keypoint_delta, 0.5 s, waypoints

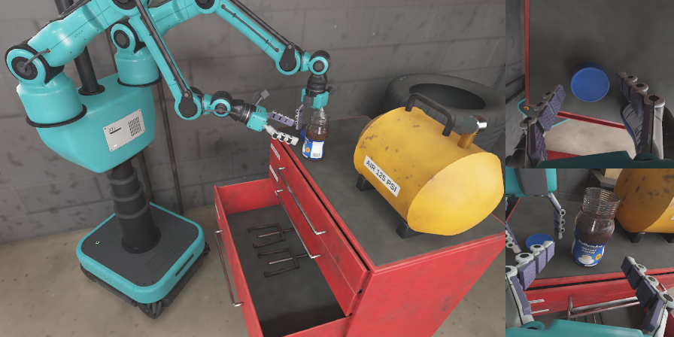R 147 509 881, 93 38 0, 0 0 -100, 109. L 226 573 1002, 0 100 0, 70 0 -71, 88. Camera 1033, 1 60 80, 100 -2 0

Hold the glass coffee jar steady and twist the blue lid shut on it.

R500500500500500500500500500 L500510500473500527527500473
